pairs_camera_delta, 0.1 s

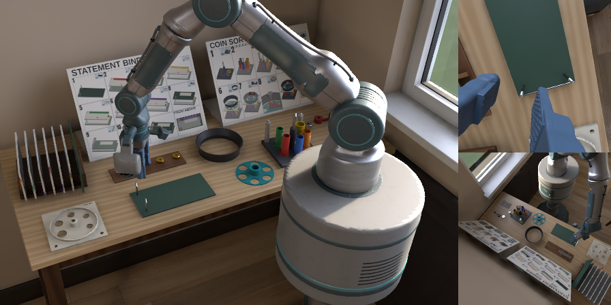R -253 59 1550, -2 80 60, -10 59 -80, 42. Base. Camera 1076, 3 -81 -59

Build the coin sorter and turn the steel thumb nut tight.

position x=-51 y=+28 z=-29 rotation rx=+0.3 ry=-7.5 rz=-5.0 | base forward=+0 left=+0 turn_left=+0.0
